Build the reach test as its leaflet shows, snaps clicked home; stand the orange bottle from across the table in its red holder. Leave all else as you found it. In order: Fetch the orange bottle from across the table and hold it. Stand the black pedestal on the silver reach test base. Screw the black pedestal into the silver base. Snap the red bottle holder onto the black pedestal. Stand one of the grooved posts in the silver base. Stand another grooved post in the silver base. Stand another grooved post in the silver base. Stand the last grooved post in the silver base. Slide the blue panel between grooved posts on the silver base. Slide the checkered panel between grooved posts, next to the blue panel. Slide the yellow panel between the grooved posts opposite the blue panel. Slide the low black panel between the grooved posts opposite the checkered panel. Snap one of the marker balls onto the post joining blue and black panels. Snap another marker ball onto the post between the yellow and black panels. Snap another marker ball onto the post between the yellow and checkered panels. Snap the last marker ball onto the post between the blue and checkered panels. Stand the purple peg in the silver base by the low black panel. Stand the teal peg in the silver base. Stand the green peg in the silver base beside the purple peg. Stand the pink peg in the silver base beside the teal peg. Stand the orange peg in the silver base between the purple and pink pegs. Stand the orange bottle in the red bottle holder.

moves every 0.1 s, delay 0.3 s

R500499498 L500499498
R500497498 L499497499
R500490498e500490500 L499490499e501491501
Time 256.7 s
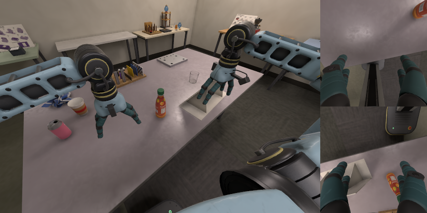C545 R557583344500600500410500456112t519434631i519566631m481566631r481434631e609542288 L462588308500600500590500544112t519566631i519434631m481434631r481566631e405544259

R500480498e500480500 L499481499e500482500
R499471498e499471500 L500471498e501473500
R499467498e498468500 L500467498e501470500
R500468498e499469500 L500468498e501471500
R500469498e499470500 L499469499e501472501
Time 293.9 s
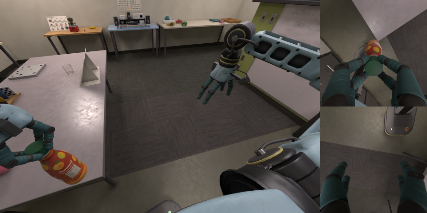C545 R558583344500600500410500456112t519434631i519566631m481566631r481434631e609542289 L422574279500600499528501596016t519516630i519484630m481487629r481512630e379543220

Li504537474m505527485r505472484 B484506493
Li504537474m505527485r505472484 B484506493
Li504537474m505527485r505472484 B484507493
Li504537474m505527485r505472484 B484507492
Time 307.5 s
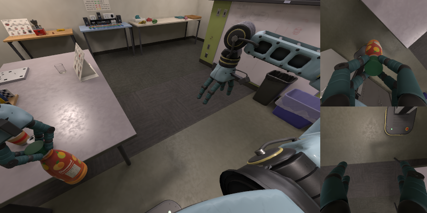C545 R558583344500600500410500456112t519434631i519566631m481566631r481434631e609542289 L422574279500600499528501596016t518516630i519484630m481487630r481512630e379543220

Li504537473m505528484r505472483 B500502500
Li504537474m505528484r505472483 B500504499
Li504537474m505528484r505472483 B500506499
Li504537473m505528484r505472483 B499507499
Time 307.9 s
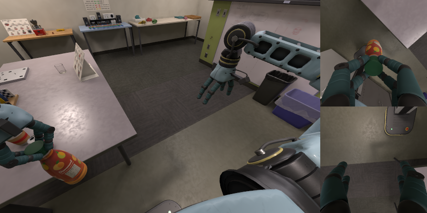C545 R557583344500600500410500456112t519434631i519566631m481566631r481434631e609542288 L422574279500600499528501596016t518516630i519484630m481487630r481512630e379543220

Li504537473m505528484r505472483 B499508499
Li504537474m505528484r505472483 B500509498
Li504537474m505528484r505472483 B500510498
Li504537474m505528484r505472483 B500510498
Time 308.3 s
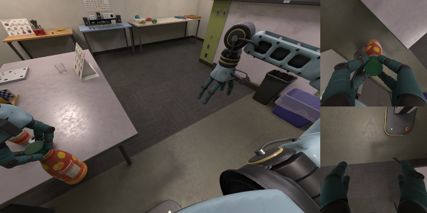C545 R558583344500600500410500456112t519434631i519566631m481566631r481434631e609542289 L422574279500600499528501596016t518516630i519484630m481487630r481512630e380543220

Li504537474m505528484r505472483 B500510498
Li504537474m505528484r505472483 B500510497
Li504537474m505528484r505472483 B500511497
Li504537474m505528484r505472483 B500510498
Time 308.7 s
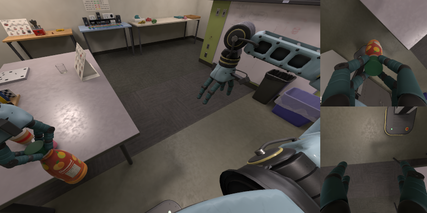C545 R558583344500600500410500456112t519434631i519566631m481566631r481434631e609542289 L422574279500600499528501596016t518516630i519484630m481487630r481512630e380543220

Li504537474m505528484r505472484 B500509499
Li504537474m505528484r505472484 B499508499
Li504537474m505528484r505472483 B499507498
Li504537474m505528484r505472483 B500505498
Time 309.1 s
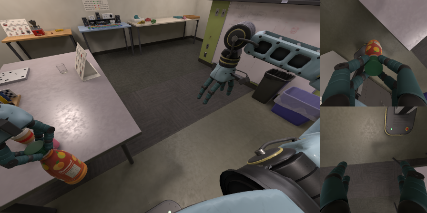C545 R558582344500600500410500456112t519434631i519566631m481566631r481434631e609542289 L422574279500600499528501596016t518516630i519484630m481487630r481512630e380543221

Li504537474m505528484r505472484 B500503499
Li504537474m505528484r505472484
Li504537474m505528484r505472484 B500501500
Li504537474m505528484r505472484 B500502500
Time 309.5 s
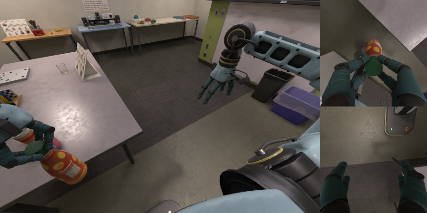C545 R558582344500600500410500456112t519434631i519566631m481566631r481434631e609542289 L422574279500600499528501596016t518516630i519484630m481487630r481512630e379543221

Li504537474m505528484r505472484 B500503500
Li504537474m505528484r505472484 B500504499
Li504537474m505528484r505472484 B500506498
Li504537474m505528484r505472484 B500508498
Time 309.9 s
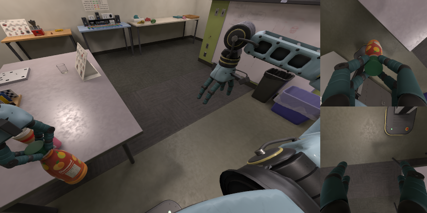C545 R557583344500600500410500456112t519434631i519566631m481566631r481434631e609542288 L422574279500600499528501596016t518516630i519484630m481487630r481512630e379543220

Li504537474m505528484r505472484 B500509498
Li504537474m505528484r505472484 B500510498
Li504537474m505528484r505472484 B500510498
Li504537474m505528484r505472484 B500510498
